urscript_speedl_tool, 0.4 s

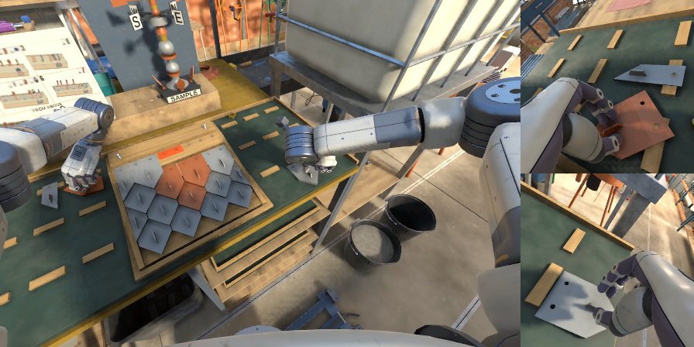R 166 500 455, -4 98 17, 87 -5 49, 20, tips 15 29 124, 23 64 126, 7 64 125, -10 40 66, -22 39 60. L -540 514 409, -21 98 0, 25 5 97, 20, tips 15 -29 124, 24 -64 125, 6 -64 125, -10 -40 66, -21 -39 60. Base. Camera 559, 0 76 65, 100 0 0

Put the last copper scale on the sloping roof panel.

speedl(in_tool([0.000, 0.000, 0.000, 0.00, 0.00, 0.00]), a=5) # right
rq_move(202) # right
set_thumb([0.000, 0.000, 0.000]) # right
set_index([0.000, 0.000, 0.000]) # right
set_middle([0.000, 0.000, 0.000]) # right
set_ring([0.000, 0.000, 0.000]) # right
set_little([0.000, 0.000, 0.000]) # right
speedl(in_tool([-0.002, 0.000, 0.008, 0.00, 0.00, 0.02]), a=5) # left
rq_move(227) # left
set_thumb([0.000, -0.012, 0.000]) # left
set_index([0.000, 0.012, 0.000]) # left
set_middle([0.000, 0.010, 0.000]) # left
set_ring([0.000, 0.000, 0.000]) # left
set_little([0.000, 0.000, 0.000]) # left
set_base([0.000, 0.000, 0.000])
